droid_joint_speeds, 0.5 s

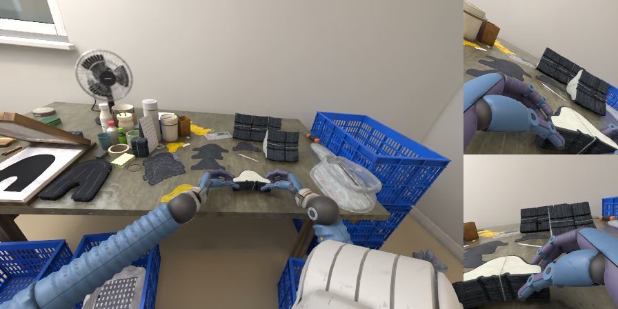R joints -23 11 60 143 -139 51 -124, 364 -634 42, 85 13 -52, 33 -89 30, 33, tips 15 20 146, 23 69 142, 6 67 142, -10 64 138. L joints 64 -5 -84 96 13 -26 121, 459 -542 46, -40 -88 -24, -90 43 -9, 30, tips 15 -15 145, 23 -61 142, 6 -59 142, -10 -56 138. Torso joints 251. Camera 111 -74 516, 53 -67 -51, -75 -66 10

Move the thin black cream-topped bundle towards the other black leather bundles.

[0.01, 0.04, 0.03, 0.02, 0.01, 0.05, 0.04, 0.85, 0.001, 0.003, 0.001, 0.000, -0.004, 0.000, 0.000, -0.002, 0.000, 0.000, -0.003, 0.000, 0.08, 0.00, -0.03, 0.02, -0.02, -0.02, 0.10, 0.89, 0.001, -0.012, -0.001, 0.001, 0.006, -0.003, 0.000, 0.004, -0.003, 0.000, 0.002, 0.000, -0.001]
